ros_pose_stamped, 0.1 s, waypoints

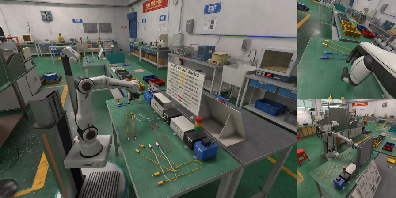R 339 439 900, -25 13 -96, 17 98 9, 9, tips 25 45 155, 25 89 156, 9 62 105, -14 57 94, -31 55 84. Base. Camera 469 -904 1554, 4 91 -42, 100 -4 0
pose: {position: {x: 0.3386, y: 0.4394, z: 0.8997}, orientation: {x: -0.078, y: -0.987, z: -0.057, w: 0.131}}
gripper: {position: 0.0093}
thumb: {thumb_x: 0.0245, thumb_y: 0.0447, thumb_z: 0.1545}
index: {index_x: 0.0248, index_y: 0.0889, index_z: 0.1565}
middle: {middle_x: 0.0087, middle_y: 0.0617, middle_z: 0.1054}
ring: {ring_x: -0.0140, ring_y: 0.0571, ring_z: 0.0940}
little: {little_x: -0.0305, little_y: 0.0552, little_z: 0.0843}
base: {forward: 0.0000, left: 0.0000, turn_left: 0.000}

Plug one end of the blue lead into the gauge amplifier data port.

pose: {position: {x: 0.3245, y: 0.4524, z: 0.9001}, orientation: {x: -0.017, y: -0.988, z: -0.050, w: 0.144}}
gripper: {position: 0.0100}
thumb: {thumb_x: 0.0237, thumb_y: 0.0447, thumb_z: 0.1546}
index: {index_x: 0.0244, index_y: 0.0891, index_z: 0.1562}
middle: {middle_x: 0.0083, middle_y: 0.0614, middle_z: 0.1057}
ring: {ring_x: -0.0140, ring_y: 0.0567, ring_z: 0.0941}
little: {little_x: -0.0299, little_y: 0.0544, little_z: 0.0836}
